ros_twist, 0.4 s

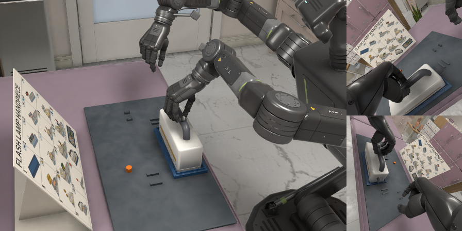R 521 -374 181, 0 0 -100, 77 64 0, 12, tips 15 28 124, 15 67 126, 6 43 74, -10 40 66, -21 39 60. L 524 -146 146, -1 3 -100, -99 15 1, 14, tips 14 -30 124, 16 -60 125, 3 -59 125, -12 -57 121, -28 -56 109. Camera 922 868 950, -28 -75 -60, -94 33 3

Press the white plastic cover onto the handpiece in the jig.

right_twist: {linear: {x: 0.002, y: 0.001, z: -0.001}, angular: {x: 0.00, y: 0.00, z: 0.00}}
right_gripper: {position: 0.012}
right_thumb: {thumb_x: 0.000, thumb_y: 0.000, thumb_z: 0.000}
right_index: {index_x: 0.000, index_y: 0.000, index_z: 0.000}
right_middle: {middle_x: 0.000, middle_y: 0.000, middle_z: 0.000}
right_ring: {ring_x: 0.000, ring_y: 0.000, ring_z: 0.000}
right_little: {little_x: 0.000, little_y: 0.000, little_z: 0.000}
left_twist: {linear: {x: 0.001, y: 0.000, z: 0.026}, angular: {x: 0.00, y: 0.00, z: 0.00}}
left_gripper: {position: 0.000}
left_thumb: {thumb_x: 0.004, thumb_y: 0.000, thumb_z: 0.000}
left_index: {index_x: 0.000, index_y: -0.005, index_z: 0.004}
left_middle: {middle_x: 0.000, middle_y: 0.000, middle_z: 0.000}
left_ring: {ring_x: 0.000, ring_y: 0.000, ring_z: 0.000}
left_little: {little_x: 0.000, little_y: 0.000, little_z: 0.000}
